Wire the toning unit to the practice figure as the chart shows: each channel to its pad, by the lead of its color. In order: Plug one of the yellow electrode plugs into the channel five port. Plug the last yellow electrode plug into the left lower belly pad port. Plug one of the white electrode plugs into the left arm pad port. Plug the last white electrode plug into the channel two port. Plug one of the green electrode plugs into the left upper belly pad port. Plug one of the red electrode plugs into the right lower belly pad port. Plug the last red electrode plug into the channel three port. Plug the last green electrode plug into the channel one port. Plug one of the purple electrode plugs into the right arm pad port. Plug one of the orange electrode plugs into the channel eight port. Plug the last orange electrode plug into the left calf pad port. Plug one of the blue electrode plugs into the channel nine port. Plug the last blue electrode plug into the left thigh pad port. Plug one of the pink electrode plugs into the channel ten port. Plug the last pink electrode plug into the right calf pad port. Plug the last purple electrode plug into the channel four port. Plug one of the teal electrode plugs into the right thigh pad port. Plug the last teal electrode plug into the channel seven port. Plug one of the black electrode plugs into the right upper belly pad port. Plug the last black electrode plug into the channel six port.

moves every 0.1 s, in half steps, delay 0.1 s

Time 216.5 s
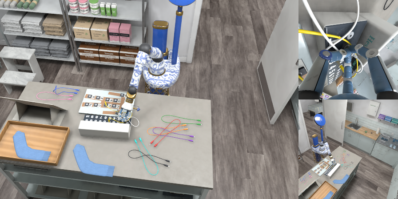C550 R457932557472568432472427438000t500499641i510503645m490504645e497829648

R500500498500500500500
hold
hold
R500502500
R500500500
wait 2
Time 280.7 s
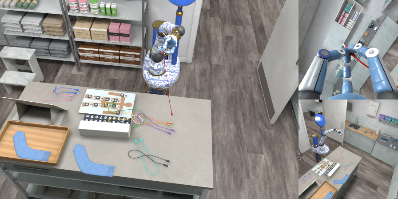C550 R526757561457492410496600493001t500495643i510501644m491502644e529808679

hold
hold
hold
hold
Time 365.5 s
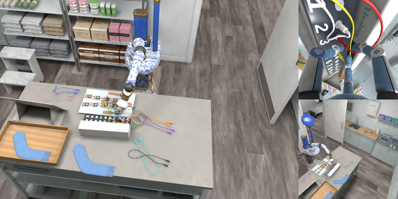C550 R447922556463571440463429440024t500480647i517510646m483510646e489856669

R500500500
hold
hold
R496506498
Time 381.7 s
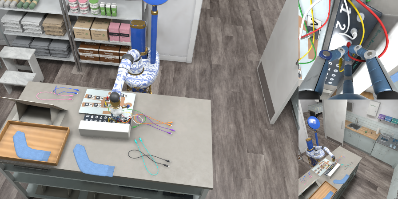C550 R446924555500600500482500402000t500493647i507504647m493504647e464842632

Rt500526483i468482473m533482472
Rt500533475i461478460m540477459
hold
Ri462479461m539478460
Rt500528480i465481468m535480467
Rt500524483i471485475m532482473
Rt500519488i475487481m526485479
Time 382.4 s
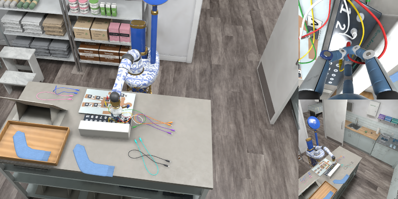C550 R446924555500600500482500402000t500495645i505501645m494503647e464842632

Rt500515491i479490486m522488484
Rt500511494i484492490m517490488
Rt500508496i489495494m512493492
Rt500505497i492497496m508495495
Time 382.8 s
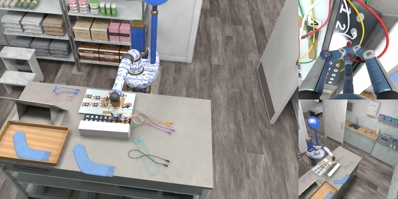C550 R446924555500600500482500402000t500494646i506502646m494504647e464842632

hold
Rt500505497
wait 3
R500506500
R500510500
R500512500
R498514502502500500500
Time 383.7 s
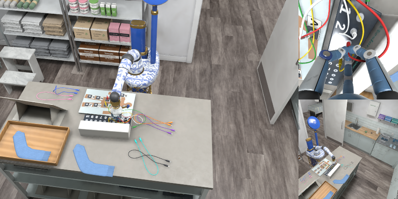C550 R447924555500600499482499402000t500494646i507502646m494503647e464842632

R498516500
R500518500
R500520500
R500518500
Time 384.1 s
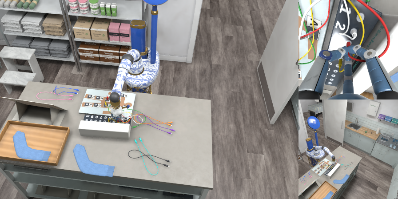C550 R446925555500600500482500402000t500494646i507502646m494503647e464843631

R500516502
R500518500
R500518500
hold
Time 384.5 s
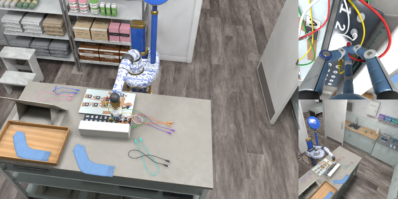C550 R446926555500600500482500402000t500494646i508502646m494504647e464843631

hold
R500502498500500500500
hold
hold
hold
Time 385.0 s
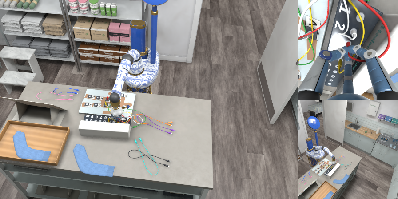C550 R446925555500600500482500402000t500494646i507502646m494504647e464843631

R500500500
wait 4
Rt500504498i492498497m507496496
Rt500499499i498501498m502499497
Rt500494500i503504500m496503499
Rt500492500i505505500m493504499
Rt500493501i504505500m493504500
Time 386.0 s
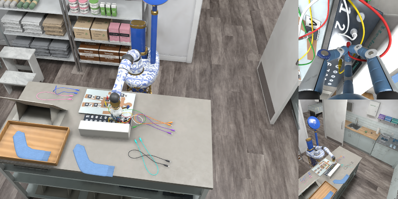C550 R446925555500600500482500402006t500488646i510505646m491505646e464843631

Rm496502501
Rt500499501i501501501
hold
R500504500t500499500i501500500
R500510502
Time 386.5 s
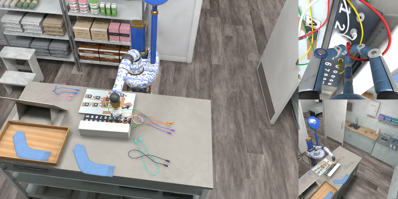C550 R446925555500600500482500402014t500485647i513508647m487508647e464843631

R500508502502500500500i502501500m499501500
R500494502t500499500
R500482500t500497500i503501500m497502500
R500474500i502501500
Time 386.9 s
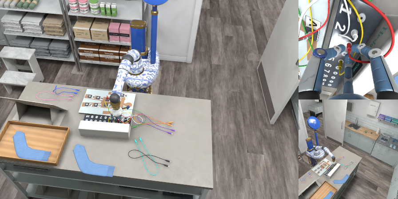C550 R446925555500600501482501402017t500483647i515508647m486508647e464843631

R500462500i502501500m497501500
R500448500t500499500m498501500
R508436499498494502500i501501500
R526428496498484504500
